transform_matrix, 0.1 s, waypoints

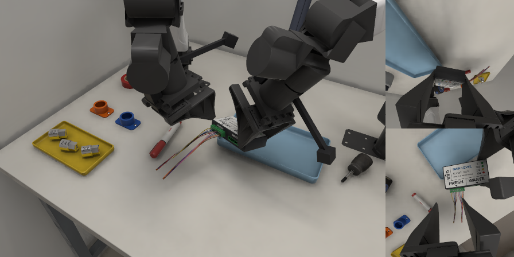R 306 -72 144, -15 21 -96, 37 92 14, 54. L 298 40 105, 0 -50 -87, 87 -43 25, 60. Camera 706 150 511, -63 -39 -68, -52 85 0
right matrix: -0.916 0.372 -0.152 0.306 0.337 0.917 0.214 -0.072 0.219 0.145 -0.965 0.144; gripper: 0.054
left matrix: 0.495 0.869 0.000 0.298 0.752 -0.428 -0.502 0.040 -0.436 0.248 -0.865 0.105; gripper: 0.060

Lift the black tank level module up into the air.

right matrix: -0.919 0.362 -0.153 0.306 0.326 0.920 0.217 -0.070 0.219 0.150 -0.964 0.140
left matrix: 0.480 0.877 0.001 0.298 0.758 -0.414 -0.505 0.040 -0.442 0.243 -0.863 0.105; gripper: 0.050
